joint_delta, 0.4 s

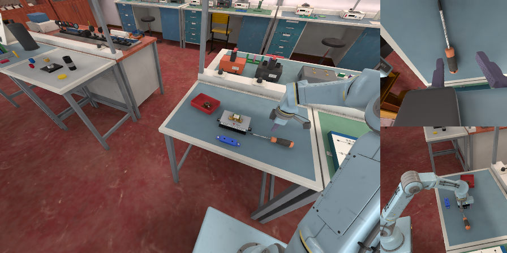R joints 12 32 26 99 -33 62 -86, 570 54 94, 0 1 -100, 100 -1 0, 56. Torso joints 413. Camera 11 217 599, 60 28 -75, 42 -91 0

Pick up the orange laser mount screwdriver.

R590480496545515470422501
